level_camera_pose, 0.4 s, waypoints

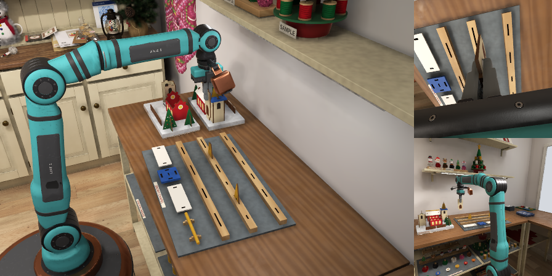R -11 665 1321, 0 100 -1, 94 0 34, 3. Base. Camera 893, -1 54 84, 100 2 0
R497666580500600499594500534003 B500500500

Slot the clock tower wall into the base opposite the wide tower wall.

R476657612500600500593500536000
